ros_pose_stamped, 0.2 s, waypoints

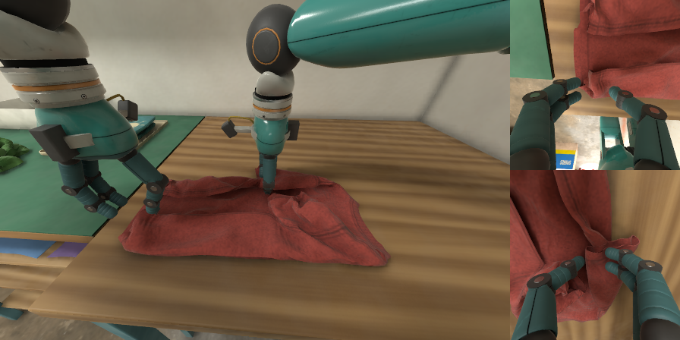R 482 9 26, 10 0 -100, 99 4 10, 30, tips 0 -24 145, 12 23 147, -12 23 146. L 352 207 67, -1 1 -100, 4 -100 -1, 40, tips 0 29 145, 12 -28 146, -12 -28 146. Base. Head 6 36. Camera 196 9 255, 81 8 -58, 10 -100 0
right_pose: {position: {x: 0.4821, y: 0.0095, z: 0.0262}, orientation: {x: 0.691, y: 0.721, z: 0.034, w: 0.035}}
right_gripper: {position: 0.0296}
right_thumb: {thumb_x: 0.0000, thumb_y: -0.0240, thumb_z: 0.1452}
right_index: {index_x: 0.0115, index_y: 0.0226, index_z: 0.1465}
right_middle: {middle_x: -0.0115, middle_y: 0.0227, middle_z: 0.1465}
left_pose: {position: {x: 0.3522, y: 0.2070, z: 0.0672}, orientation: {x: -1.000, y: -0.021, z: 0.003, w: 0.003}}
left_gripper: {position: 0.0401}
left_thumb: {thumb_x: 0.0000, thumb_y: 0.0292, thumb_z: 0.1454}
left_index: {index_x: 0.0115, index_y: -0.0283, index_z: 0.1464}
left_middle: {middle_x: -0.0115, middle_y: -0.0277, middle_z: 0.1465}
base: {forward: 0.0000, left: 0.0000, turn_left: 0.000}
head: {pan: 0.099, tilt: 0.621}

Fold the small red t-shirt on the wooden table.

right_pose: {position: {x: 0.4821, y: 0.0095, z: 0.0202}, orientation: {x: 0.690, y: 0.722, z: 0.035, w: 0.035}}
right_thumb: {thumb_x: 0.0000, thumb_y: -0.0243, thumb_z: 0.1453}
right_index: {index_x: 0.0115, index_y: 0.0225, index_z: 0.1466}
right_middle: {middle_x: -0.0115, middle_y: 0.0226, middle_z: 0.1465}
left_pose: {position: {x: 0.3522, y: 0.2070, z: 0.0673}, orientation: {x: -1.000, y: -0.021, z: 0.003, w: 0.003}}
left_gripper: {position: 0.0404}
left_thumb: {thumb_x: 0.0000, thumb_y: 0.0297, thumb_z: 0.1452}
left_index: {index_x: 0.0115, index_y: -0.0281, index_z: 0.1462}
left_middle: {middle_x: -0.0115, middle_y: -0.0276, middle_z: 0.1465}
base: {forward: 0.0000, left: 0.0001, turn_left: 0.000}
